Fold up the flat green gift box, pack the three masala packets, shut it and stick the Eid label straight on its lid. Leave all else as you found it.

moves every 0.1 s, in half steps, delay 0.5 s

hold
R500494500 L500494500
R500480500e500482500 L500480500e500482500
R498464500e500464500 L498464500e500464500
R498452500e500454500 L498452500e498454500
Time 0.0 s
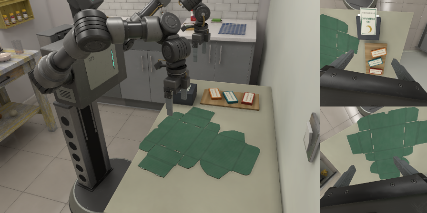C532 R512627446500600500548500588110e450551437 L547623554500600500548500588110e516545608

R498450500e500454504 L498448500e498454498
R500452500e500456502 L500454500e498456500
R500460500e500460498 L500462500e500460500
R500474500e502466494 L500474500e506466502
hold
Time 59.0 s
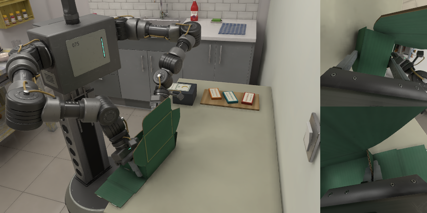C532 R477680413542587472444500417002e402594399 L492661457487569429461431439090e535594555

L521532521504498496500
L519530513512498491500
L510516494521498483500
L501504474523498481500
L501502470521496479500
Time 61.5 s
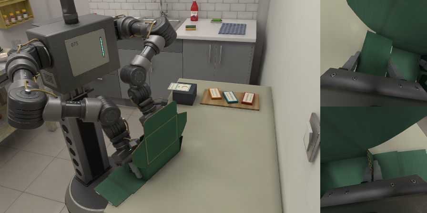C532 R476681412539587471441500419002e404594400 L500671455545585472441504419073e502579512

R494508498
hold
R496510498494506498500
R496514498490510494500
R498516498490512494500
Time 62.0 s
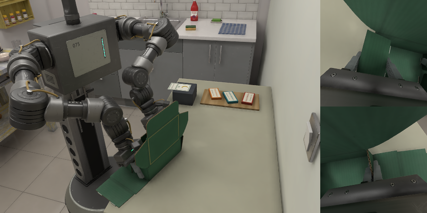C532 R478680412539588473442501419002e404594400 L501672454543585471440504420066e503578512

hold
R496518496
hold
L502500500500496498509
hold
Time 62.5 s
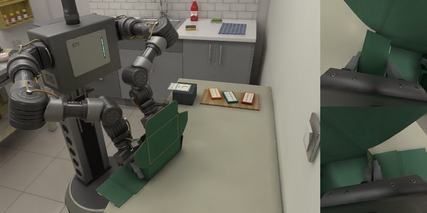C532 R478680412540587471439501421002e404594401 L501672454544585471440503420066e503578512

L504504498502496500500
L508508494502498500509
L515512489498500500500
L519516485496502500500
L523518483496500502509
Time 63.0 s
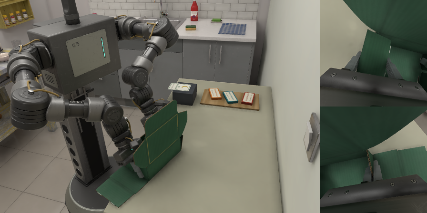C532 R478680412539587470438501422002e405594401 L501672454544585470440503420068e503578512

L529522483498498502500
L533520485498498502509
L529516489
L518510495500498500509
hold
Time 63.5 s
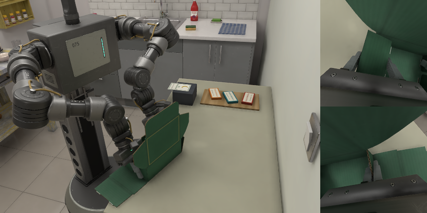C532 R477681412537588469436500423002e406594401 L503673452543585468438501421071e505580514

hold
hold
hold
hold
L508506500500498500518
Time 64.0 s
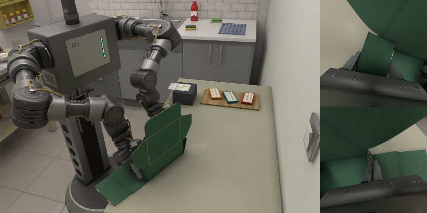C532 R477681412537587469436500423002e406594401 L507675450542585467438500421073e506581514

L506504500
L504502500
L500500498
L494496496500498502500
R502514498492500494500 L484490491495506512500
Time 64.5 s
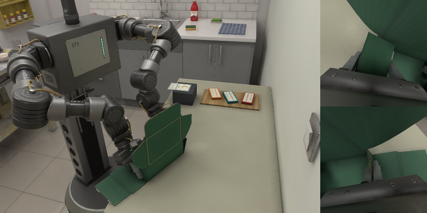C532 R477681412537587469436500423002e406594401 L507675450542584467438500421072e506582514

L479482487491512524500
L477478487489516530500
R502516498 L480478489487514531500
L484478493484512533500
L490478500484510537500
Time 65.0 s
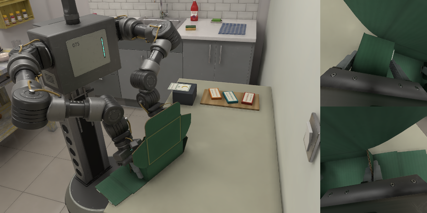C532 R478680412538587469437500422002e405594401 L507675449541585467439498421091e507581516

L496478504482508539500e555514571
L498478506482506539500e551518574
L498482508478506537500
L500486508476506535500
L502488510477504533500
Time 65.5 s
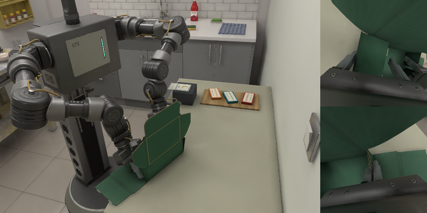C532 R478680412539587469437500422002e405594401 L501669447512587453434471431091e522581531

L504488510475504533500
L504488510473504533500
L506488508475504531500
L504492504485504521500
hold
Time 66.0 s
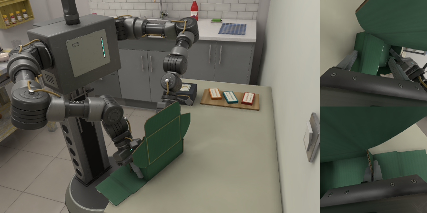C532 R478680412539587469438500422002e405594401 L501663450481575437446438443091e534590551

hold
hold
hold
L502516502509496488497
L502526506517494477500
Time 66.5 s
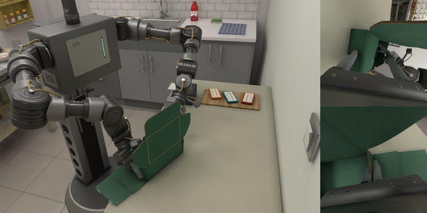C532 R478680412538587469437500422002e405594401 L502660452462555425462417459091e537601563

L502530506521494473500
L502528506521494475497
L502518504513496485500
L502508500504498494497
hold
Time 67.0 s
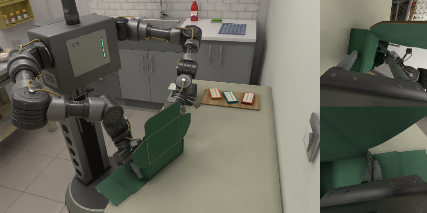C532 R478680412538587469437500422002e405594401 L502662453467560427458422455090e537598561

L502502498500500500497
hold
L502502496500500500497
Le498490494
L500500498500500500497
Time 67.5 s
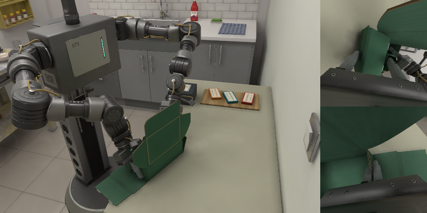C532 R478680412538587469437500422002e405594401 L502666454479572434449434445082e536594556

hold
L500502498500500500497
hold
L502502498500500500497
hold
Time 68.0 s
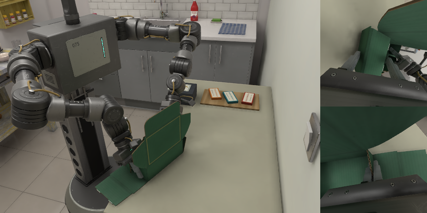C532 R478680412538587469437500422002e405594401 L502666454479572434449434445074e535593555

L500500498500500502497
hold
L500502496500500500497
hold
L502502498500500500497
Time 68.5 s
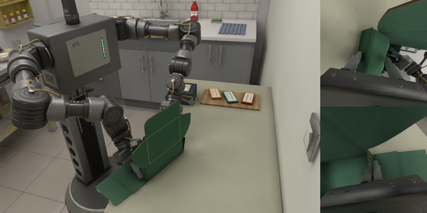C532 R478680412538587469437500422002e405594401 L502666454480572434448435445068e535593555

hold
L500500498500500500497
hold
L500502496500500500497
hold
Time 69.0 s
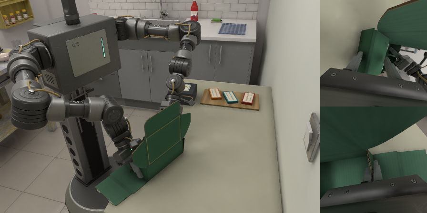C532 R478680412538587469437500422002e405594401 L502666454480572434449434445060e535593555

L502502498500500502497
hold
L502502498500500500497
hold
L500500498500500500497
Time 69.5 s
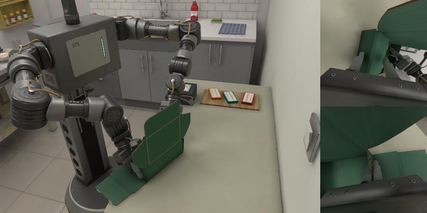C532 R478680412538587469437500422002e405594401 L502666454480572434448435445054e535593555

hold
hold
hold
L504506490513498487500
L509510482523498473500
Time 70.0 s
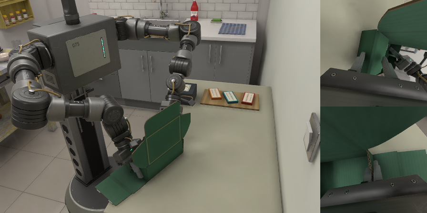C532 R478680412538587469437500422002e405594401 L502666454480572434448435445046e535593555

L509510480527498467497
L507510484528496465500
L509512486528496463497
L509512486528498463500
L511514486526498463500
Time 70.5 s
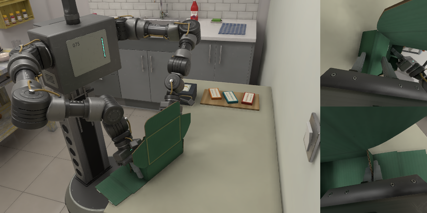C532 R478680412538587469437500422002e405595401 L503667453487579440443444439046e533588548

L513516485522498463500
L519520481512496462500
L523524477500496466500
L523530479495498478500
L519532485495500488500
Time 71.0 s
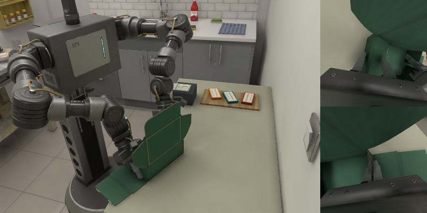C532 R477681412537587468436500423002e406594401 L505670450516591461432482429043e517578526

L512522491
hold
L502502498
hold
hold
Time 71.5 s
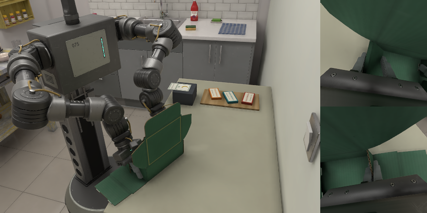C532 R477681412537587469436500423002e406594401 L509676446539585464432500427043e507582515

hold
L508502502500502500490
L514502507500502502490
L518500509502502502490
L516500507502502500467
L510498504
L506496502500500500500
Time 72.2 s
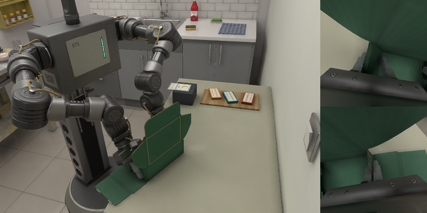C532 R477681412538587469437500423002e405594401 L510677445539584463432500427043e507583515

hold
hold
hold
hold
hold
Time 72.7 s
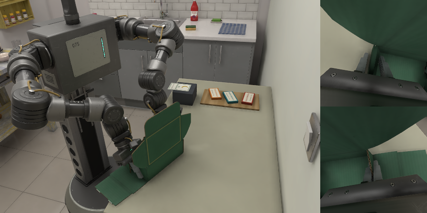C532 R478680412539587469437500422002e405594401 L512676447538585463430500428019e510582518

hold
L498510496500500502506e496500496
L498518496500500500500
L500520498507500488500
L504522500515502479500e460524462
L504524500521500473506e450540456
L506530500523498473506e446550454
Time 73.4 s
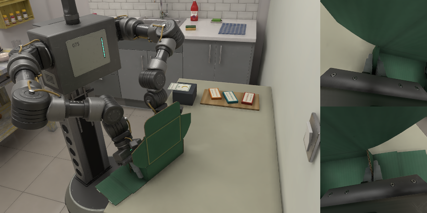C532 R478680412538587469437500422002e405594401 L513676448538585464431500428009e510581517

L504540500517498481506e461554466
L502552500511498488506e473554479
L502554500508498494506
R504506494500500500500 L504504494500500500506
L506500492498500500506
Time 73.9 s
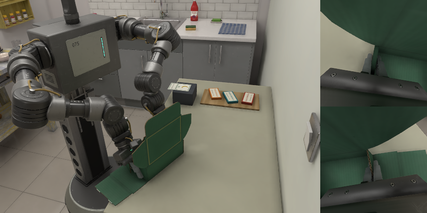C532 R478681412538587469437500423002e406594401 L514676448548582470431515429015e503585511

L506500494498502496506
hold
hold
R500508500500500500518 L498500498496500504510
L496500498491500512507
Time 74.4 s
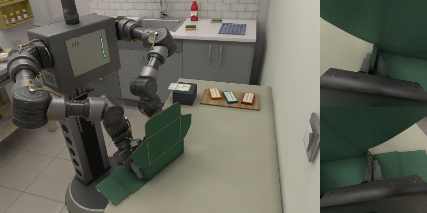C532 R478680411538588470437501423002e405594401 L514677448551582473432519429019e503588511

L496502496485500515500
L496504496483502519500
L496502498487502513500
hold
hold
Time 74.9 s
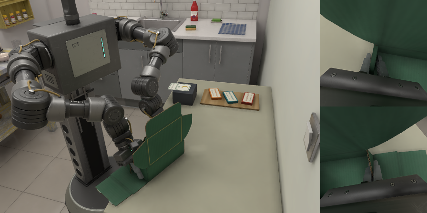C532 R478681411537588470437500422009e405594401 L514677447548583471431516429017e506587514

hold
hold
hold
hold
hold
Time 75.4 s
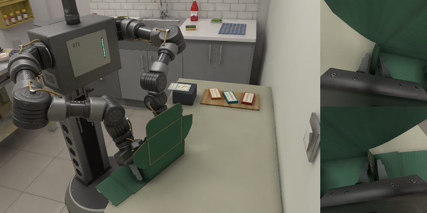C532 R478681411537588470437500422020e406594401 L513678447539584463430501429026e512588519

L500500500
L500500502
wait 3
R486466509498504500494 L500502498500498502474
R475428519498510500500 L500502498500498504500
R473408523498512500500e506424506
